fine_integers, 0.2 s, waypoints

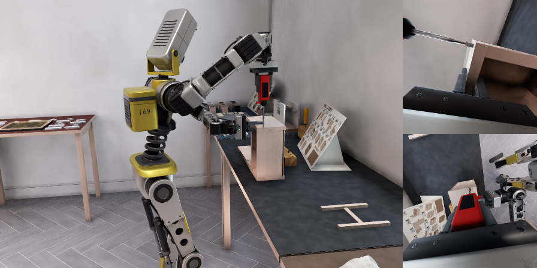R 444 -139 1221, 1 0 -100, -97 25 -1, 42. L 467 -82 1044, 96 -30 0, 0 0 -100, 16. Base. Camera -363 -1479 1432, 35 90 -25, 93 -36 -3
44406,-13915,122103,-19230,24734,-87,4180,46748,-8231,104366,-10518,14238,-14291,1581,0,0,0

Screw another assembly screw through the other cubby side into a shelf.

44494,-13986,121031,-18932,25067,31,3199,46757,-8235,104361,-10506,14278,-14242,0,23,12,1
